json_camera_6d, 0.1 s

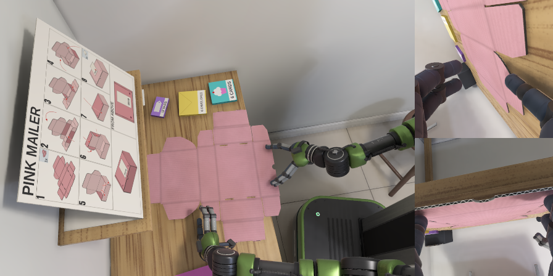R 240 97 1183, -76 36 54, 7 87 -49, 126, tips 0 -75 146, 12 74 147, -12 74 147. L -17 265 1086, -21 -62 75, -29 77 56, 48, tips 0 33 146, 12 -32 147, -12 -32 147. Base. Camera 1966, -5 -43 -90
{"right": {"position": [0.240, 0.097, 1.183], "rotation": [0.644, 0.335, 0.688, 0.070, 0.870, -0.489], "gripper": 0.126, "thumb": [0.000, -0.075, 0.146], "index": [0.012, 0.074, 0.147], "middle": [-0.012, 0.074, 0.147]}, "left": {"position": [-0.017, 0.265, 1.086], "rotation": [0.935, 0.102, 0.341, -0.289, 0.774, 0.563], "gripper": 0.048, "thumb": [0.000, 0.033, 0.146], "index": [0.012, -0.032, 0.147], "middle": [-0.012, -0.032, 0.147]}, "base": [0.000, 0.000, 0.000]}

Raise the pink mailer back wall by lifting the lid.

{"right": {"position": [0.240, 0.100, 1.192], "rotation": [0.645, 0.336, 0.686, 0.068, 0.870, -0.489], "gripper": 0.126, "thumb": [0.000, -0.074, 0.146], "index": [0.012, 0.073, 0.147], "middle": [-0.012, 0.074, 0.147]}, "left": {"position": [-0.019, 0.259, 1.092], "rotation": [0.935, 0.102, 0.340, -0.289, 0.775, 0.562], "gripper": 0.048, "thumb": [0.000, 0.033, 0.146], "index": [0.012, -0.032, 0.147], "middle": [-0.012, -0.032, 0.147]}, "base": [0.000, 0.000, -0.001]}
